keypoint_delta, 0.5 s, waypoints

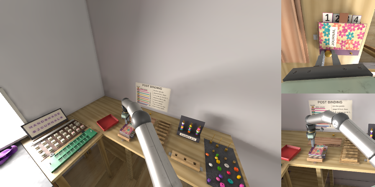R -127 656 681, 0 100 0, -38 0 -92, 23. Base. Camera 735, 0 46 89, 100 0 0

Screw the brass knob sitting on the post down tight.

R500499500466500515535501486 B500500500
